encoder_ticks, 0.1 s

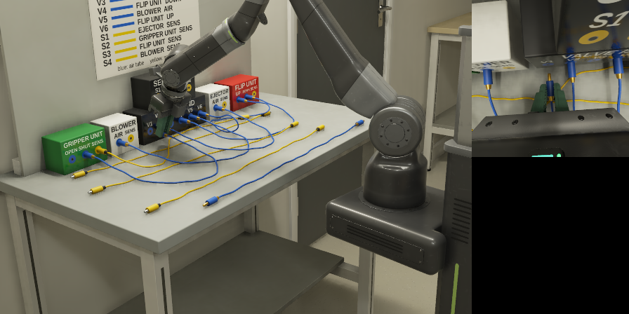R joints -28 46 77 -14 35 30, 674 219 45, 41 5 -91, 14 -99 0, 13. Torso joints 406. Base. Camera -733 1213 589, 70 -63 -35, -68 -73 -4
1729,2568,2922,1886,2452,2387,13,406,0,0,2048

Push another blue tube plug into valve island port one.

1732,2575,2903,1891,2461,2379,0,406,0,0,2048
